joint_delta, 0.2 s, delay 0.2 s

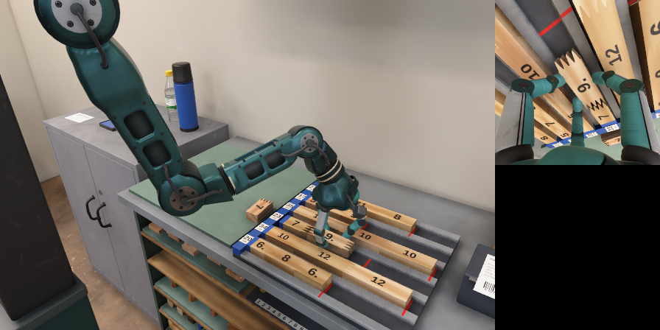R joints 30 11 97 -19 -73 -151, 427 -242 43, 0 0 -100, -51 86 0, 44, tips 0 -30 151, 29 17 152, -24 14 150. Torso joints 778. Base. Camera -181 -561 579, 64 61 -46, 67 -74 -5

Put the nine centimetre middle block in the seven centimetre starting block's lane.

R500499493499509503485t500503499i489494496m506496498 B500500500
